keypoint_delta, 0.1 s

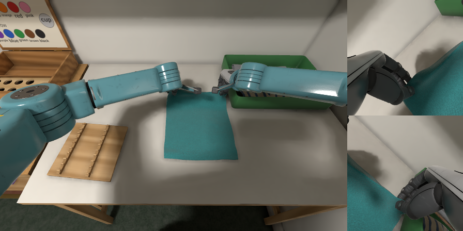R 190 457 480, 0 99 16, 2 -16 99, 0, tips 18 42 122, 21 58 125, 4 55 124. L 2 459 484, 0 99 16, -2 16 -99, 4, tips 16 -40 123, 23 -59 125, 5 -59 125. Base. Head 0 52. Camera 520, 0 78 62, 100 0 0

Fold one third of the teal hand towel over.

R499496485501498512501496511t501520491i499485493m501495498 L500495485499498515499498506t502480491i497516493m500508496
